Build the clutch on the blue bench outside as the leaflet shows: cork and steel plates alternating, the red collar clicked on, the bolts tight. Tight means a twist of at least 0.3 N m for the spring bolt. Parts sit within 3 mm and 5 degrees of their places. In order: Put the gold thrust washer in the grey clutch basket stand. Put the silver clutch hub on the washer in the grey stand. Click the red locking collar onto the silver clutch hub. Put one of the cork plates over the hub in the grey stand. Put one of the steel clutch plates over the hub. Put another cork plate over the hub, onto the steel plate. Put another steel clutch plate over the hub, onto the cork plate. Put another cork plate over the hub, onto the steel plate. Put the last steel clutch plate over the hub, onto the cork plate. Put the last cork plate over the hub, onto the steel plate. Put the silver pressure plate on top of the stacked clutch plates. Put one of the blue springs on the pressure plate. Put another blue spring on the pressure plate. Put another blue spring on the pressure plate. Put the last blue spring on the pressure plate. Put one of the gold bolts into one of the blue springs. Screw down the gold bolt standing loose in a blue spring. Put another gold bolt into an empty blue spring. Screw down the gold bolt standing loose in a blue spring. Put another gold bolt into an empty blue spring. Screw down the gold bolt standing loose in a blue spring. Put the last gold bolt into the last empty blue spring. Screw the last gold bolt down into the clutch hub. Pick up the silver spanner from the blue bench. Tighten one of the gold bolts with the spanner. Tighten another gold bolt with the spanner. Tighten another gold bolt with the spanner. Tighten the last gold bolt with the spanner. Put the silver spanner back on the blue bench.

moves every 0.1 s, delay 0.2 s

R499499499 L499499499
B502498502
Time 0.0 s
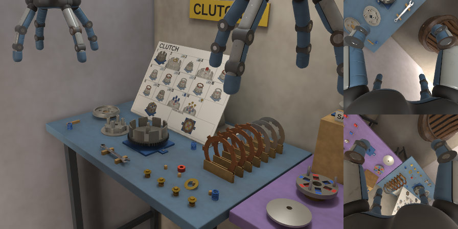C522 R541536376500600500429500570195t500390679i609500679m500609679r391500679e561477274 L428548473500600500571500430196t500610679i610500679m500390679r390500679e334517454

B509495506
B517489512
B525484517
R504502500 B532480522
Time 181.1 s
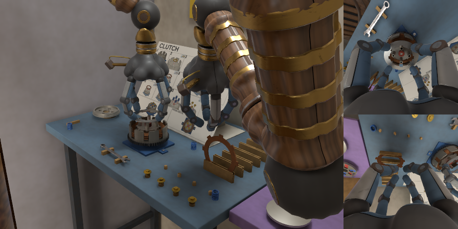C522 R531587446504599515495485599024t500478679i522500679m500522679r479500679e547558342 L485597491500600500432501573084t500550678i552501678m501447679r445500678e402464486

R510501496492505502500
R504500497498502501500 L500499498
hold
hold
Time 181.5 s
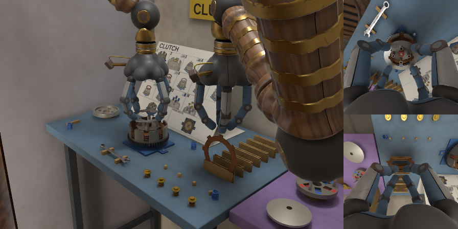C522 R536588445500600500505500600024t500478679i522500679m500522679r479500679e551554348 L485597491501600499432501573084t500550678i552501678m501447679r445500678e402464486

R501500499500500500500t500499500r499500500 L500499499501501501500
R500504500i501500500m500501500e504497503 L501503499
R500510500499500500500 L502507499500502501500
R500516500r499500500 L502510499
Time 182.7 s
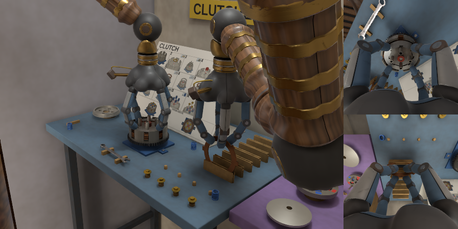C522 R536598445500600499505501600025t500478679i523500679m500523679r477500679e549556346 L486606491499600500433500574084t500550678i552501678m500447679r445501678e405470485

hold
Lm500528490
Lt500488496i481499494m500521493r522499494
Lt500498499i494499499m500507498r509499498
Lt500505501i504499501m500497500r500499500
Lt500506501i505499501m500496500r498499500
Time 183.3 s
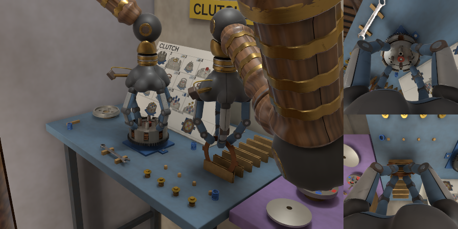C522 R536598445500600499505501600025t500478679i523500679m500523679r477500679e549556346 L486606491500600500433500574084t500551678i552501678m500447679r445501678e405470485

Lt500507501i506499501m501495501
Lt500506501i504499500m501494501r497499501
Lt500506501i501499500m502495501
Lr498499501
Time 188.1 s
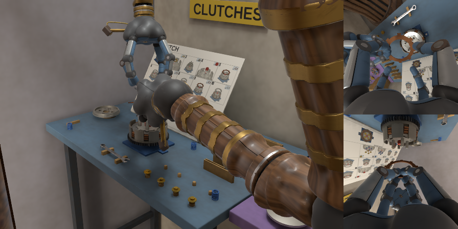C522 R490583473480533592426433508001t500490677i510500677m499511678r489501678e551561314 L486572490506595468417523551094t500556679i556500679m500443679r443500679e391460485

R500500499t499531476
Rt499531476
R500499499t498531476
R500499499t498531476
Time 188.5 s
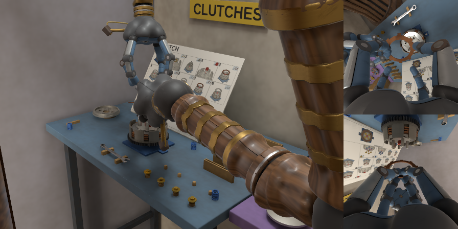C522 R490583473480533592426433508001t500491677i510500677m499511678r489501678e551561315 L486572490506595468417523551094t500556679i556500679m500443679r443500679e391460485

R500499499t498531476
Rt498531476
Rt498531476
Rt498531476 Lt500502500i502500500m500498500r499500500
Rt498531476 L500504497499499500500t500507500i507500500m500493500r493500500
Rt498531476 L500509495497498499500t500512500i513500500m500488500r488500500
Rt498531476 L500512495496497498500t500514500i514500500m500486500r486500500
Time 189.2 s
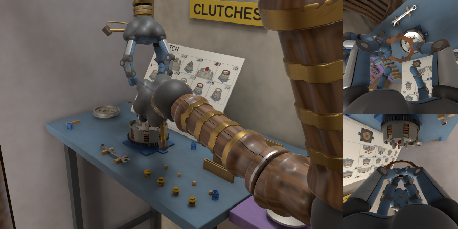C522 R490583473480533592426433508001t500491677i510500677m499511678r489501678e551561315 L486572490506595468417523551096t500558679i557500679m500443679r443500679e391460485

Rt498531476 L500512495496498498500
Rt498531476r547495457 L500514493497499499500
Rt498531476 L501515492
Rt498531476 L502514492e507510500
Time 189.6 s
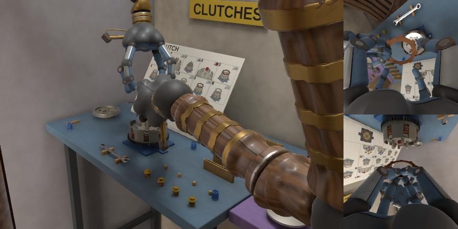C522 R490583473480533592426433508001t500491677i510500677m499511678r489501678e551561315 L486578488509592463416527547124t500572679i571500679m500429679r429500679e390468485

Rt498531476 L502511493i501500500r499500500e509506501
Rt498531476 L502506495e505506500
Rt498531476 L500502498e503504500
Rt498531476
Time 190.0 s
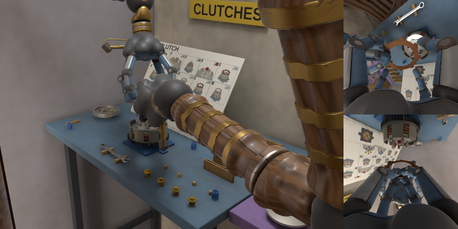C522 R490583473480533592426433508001t500490677i510500677m499511678r489501678e551561315 L487584485509592462416528547126t500573679i572500679m500428679r428500679e391470484

Rt498531476
Rt498531476 Lt500498500i498500500m500502500r502500500
Rt498531477 Lt500492500i492500500m500508500r508500500
Rt498531477 L501499498t500488500i488500500m500512500r512500500
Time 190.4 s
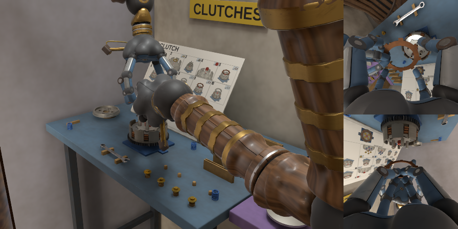C522 R490583473480533592426433508001t500490677i510500677m499511678r489501678e551561315 L486584486509592462416528547125t500572679i572500679m500428679r428500679e391470484

Rt498531477 Lt500488500i488500500m500512500r512500500
Rt498531476i458503462 Lt500501499i488500500m500512500r499500500
Rt497531476 L500499498t500493498i490500498m500510498r510500498
Rt497531476 Lt500491498i490500498m500510498r511500498
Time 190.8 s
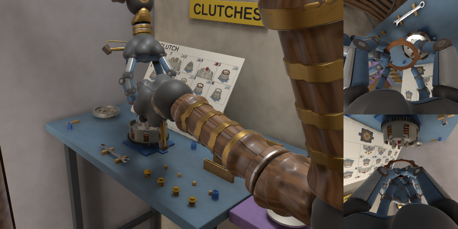C522 R490583473481533592426433508001t500491677i510500677m499511678r489501678e551561315 L487584486509592462416528547102t500561679i560500679m500440679r438500679e391470484

Rt497531476 Lt500489499i490499498m501511498r513500498
Rt497531476 Li488499498m501512498r514500498
Rt497531476 Lt500492498i486499497m500513497r515500497
Rt497531476 Lt500491498i485500497m500515497r516500497
Rt498525482i465503471m501462468r540497467 Li484500496m500516496r517500496
Rt499510494i485501491m500484490r517498490 Lt500490498i482500496m500517496r519500496
Rt500499500i501500500m500501500r499500500 Lt500489497i481500495m500519495r520500495
Rt500499500 Lt500488497i480500495m500520495r521500495
Rt500499499i501500499m500501499r499500499 Lt500487497i479500495m500521495r523500495
Rt500499499i501501499m500501499r499500499 Lt500486496i477500494m500522494r524500494
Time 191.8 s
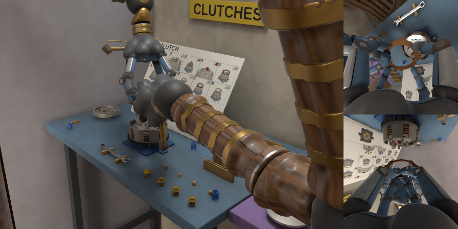C522 R490583473480533592426433508006t500488678i513500678m499514679r486502679e551561315 L487584486510592462416528546097t500558679i559500679m500441679r439500679e391470484

Rt500496499i504501499m500504499r496499499 Lt500485496i476500494m500524494r525500494
Rt500491500i509501500m501506500r493499500 Lt500484496i475500493m500525493r526500493
Rt500490501i510501501m501506501 Lt500483496i474500493m500526493r527500493
Rt500494501r495499501 Lt500482495i472500492m500527492r529500492
Rt500499501i502500502 Li471500492m500528492r530500492
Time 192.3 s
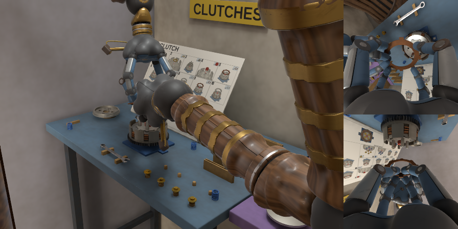C522 R490583473480533592426433508018t500481678i518500677m499518678r482501678e551561315 L486584485510592462416528546097t500558679i559500679m500441679r439500679e391470484

Ri499500501 Lt500481494i470500491m500530491r531500491
Lt500480494i469500490m500531490r532500490
Rm500501500
hold
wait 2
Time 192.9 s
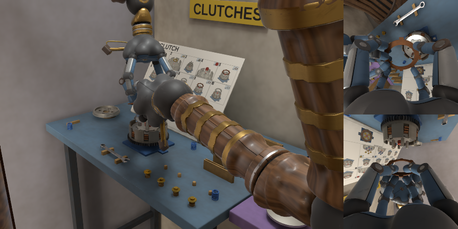C522 R490583473480533592426433508024t500478679i522500679m500522678r478500679e551561315 L487584485509592462416528547097t500558679i559500679m500441679r439500679e391470484

hold
R501499498
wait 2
R500499498
hold
R501498496
R502496490
R504494483
R506491475e512495482
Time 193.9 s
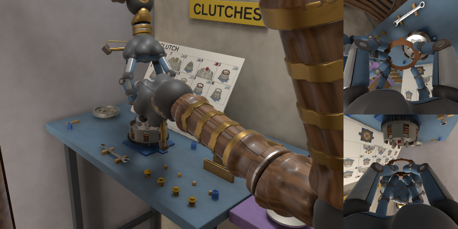C522 R490582471480533592426433508024t500478679i522500679m500522678r478500679e552561313 L486584485509592462416528547097t500558679i559500679m500441679r439500679e391470484

R510491470497500500500e520490483 L500500499501501500500
R515496470491500498500e532483493 L500503500504503501500
R520503472482500496500e542476510 L500508502509506501500
R525510474473499494500e547470529 L501515504515510502500
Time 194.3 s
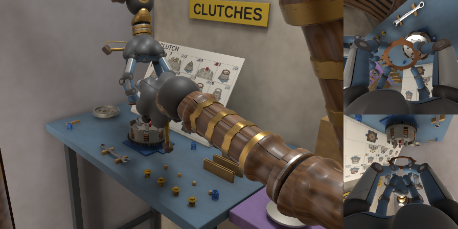C522 R494579459481538590425435512024t500478679i522500679m500522678r478500679e561556306 L486585486508593464417526549097t500558679i559500679m500441679r439500679e392470485

R528514476467499492500e544467542 L500520505518512502500
R529515477465499492500 L500521505520513502500
R528515477465500492500 L498518504518512502500
R527516477465500491500 L499512502513508501500
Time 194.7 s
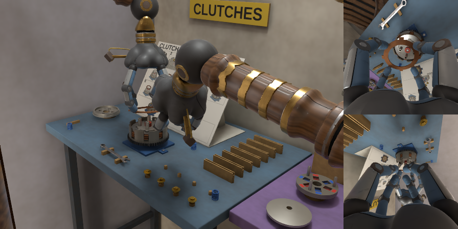C522 R506587448486575565420453537024t500478679i522500679m500522678r478500679e579543320 L486594489502599487426510567097t500558678i559501679m500441679r439500679e399465485

R527516479465499491500 L499506500507505501500
R526515481466499492500 L498502500503502501500
R522512483471500494500
R514508488480500495500
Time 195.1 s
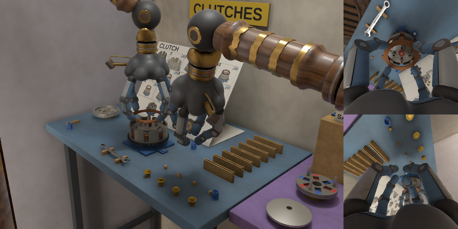C522 R519595437496598520416486553024t500478679i522500679m500522678r478500679e584533340 L486597491500600500432500574097t500558678i559501679m500441679r439500679e403463486

R508504493488500497500 L500498498
R503501496
hold
hold
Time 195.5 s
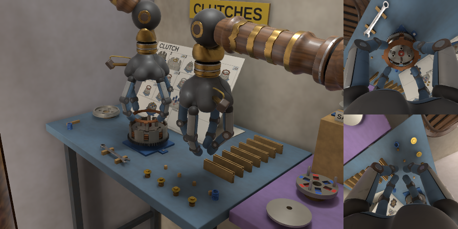C522 R523598433500600500416500554024t500478679i522500679m500522678r478500679e584530348 L486597491500600500432500574097t500558678i559501679m500441679r439500679e403463486

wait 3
R500500499
hold
hold
L501503499
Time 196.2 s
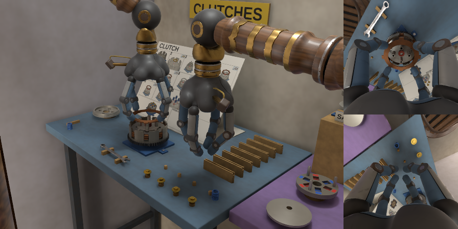C522 R523598433500600500416500554024t500478679i522500679m500522678r478500679e583530348 L486597491500600500432500574097t500558678i559501679m500441679r439500679e403463486

L501507499501501500500
L501510499e509506500
L500511499e508508500
R500499499e500497504 L500510499e501515499
L500509499e497519498
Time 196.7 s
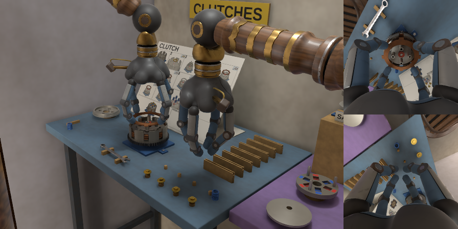C522 R523598433500600500416500554024t500478679i522500679m500522678r478500679e584531348 L486601491500600501433500574097t500558678i559501679m500441679r439500679e405465486

L499508499e497518498
L499508498e497518498
hold
hold
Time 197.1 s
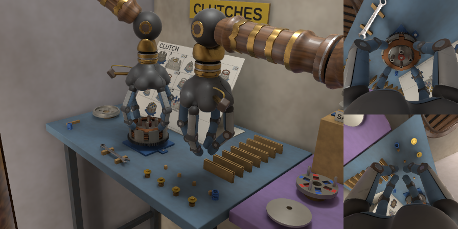C522 R523598433500600500416500554024t500478679i522500679m500522678r478500679e584530348 L486605491500600500433500574097t500558678i559500679m500441679r439500679e403472485

L500500498
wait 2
Lt500486496i477499494m500523494r524500494
Lt500497499i492499498m500507498r509500498
Lt500505500i503499500m500497500r499500500
Lt500506500i505499500m501495500r497500500
Lt500506501i505499500m501494500
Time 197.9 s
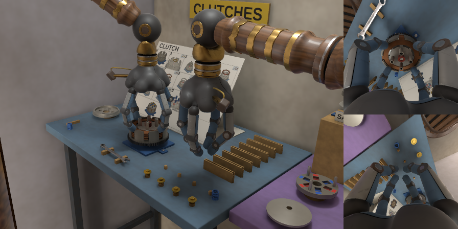C522 R523598433500600500416500554024t500478679i522500679m500522678r478500679e584529348 L486606491500600501433499574098t500558678i559501679m499441679r439500679e403473485

Lt500504501i505499500m501495500r497499500
Lm500498500r497499500
Lt500502500i501500500
Lt500501500i499500500m500501500
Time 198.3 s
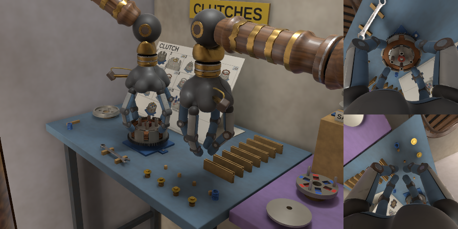C522 R523598433500600500416500554024t500478679i522500679m500522678r478500679e584529348 L486606491500600501433499574110t500565679i565500679m500436679r436501679e403473485

Lr499499500
Lt500496500i496500500m500504500r504499500
Lt500492499i490500499m500511499r511500499
L500498499t500488497i484500497m500516497r517500497
L500494499t500492498i489500498m500510498r511500498
L500488499t500499500i498500500m500501500r502500500
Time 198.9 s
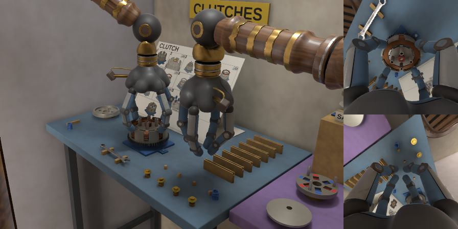C522 R523598433500600500416500554024t500478679i522500679m500522678r478500679e584529348 L486606491500600501433499574099t500560679i559500678m500442678r441501678e403473485

L500478499t500505502i508500502m500491502r492500502
L499473499t500508502i512500502m500487502r488500502
L497480502500499500500
L498492501t500504500
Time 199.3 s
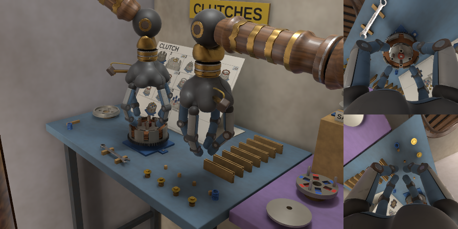C522 R523598433500600500416500554024t500478679i522500679m500522678r478500679e584529348 L486599491500600501433499574095t500558678i556500678m500444678r444500678e400467485

hold
L500499499
L498497501500499500500
L495494505500497501500
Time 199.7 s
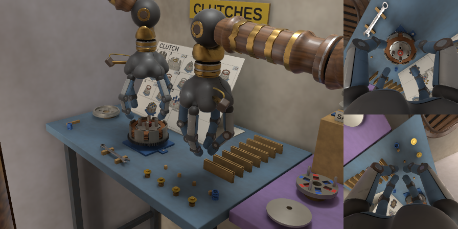C522 R523598433500600500416500554024t500478679i522500679m500522678r478500679e584529348 L485596492500600501432500574108t500564679i563500679m500437679r437500679e399466485

L488497516500494501500
L479502527500490500500
L472507536500485500500e484508498
L467509542500483500500e483509497
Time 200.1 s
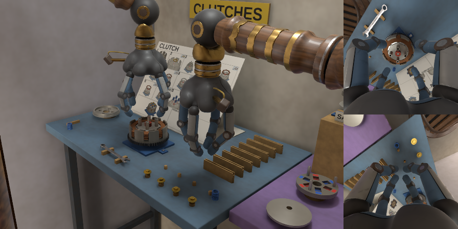C522 R523598433500600500416500554024t500478679i522500679m500522678r478500679e584529348 L482595497499600501427499569108t500564679i563500679m500437679r437500679e395467485

L466509545500482499500e485512497
L465509545500482499500e487514497
L466509544501483500500e491516497
L466509544501482500500e494517497
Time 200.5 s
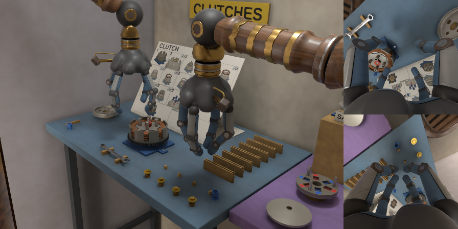C522 R523598433500600500416500554024t500478679i522500679m500522678r478500679e584529348 L468599516500600499412500548108t500564679i563500679m500437679r437500679e387471484

L466509544501482500500e497518497
L466509545501482500500e501519497
L470508540501484500500e506519498
L474506533501487501500e509517498
